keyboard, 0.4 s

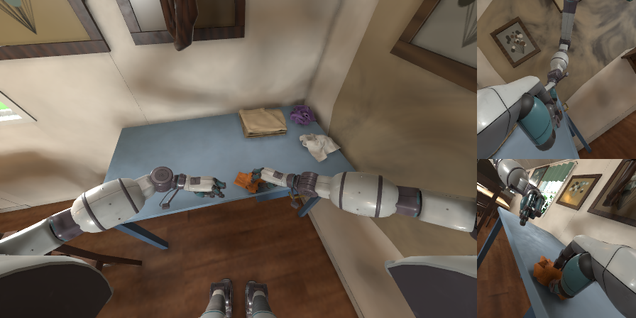R 96 712 405, -44 87 24, -75 -50 44, 17, tips 21 39 154, 30 76 155, 6 77 155. L -78 661 314, 56 83 4, -83 56 -6, 0, tips 30 -54 100, 26 -59 153, 8 -55 93. Base. Head 0 52. Camera 1542, 0 79 62, 100 0 0

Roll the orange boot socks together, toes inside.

R> a1 w1 i7 j10 x17 thumb 1 11 -4 index -1 -6 -3 middle 0 -2 -2
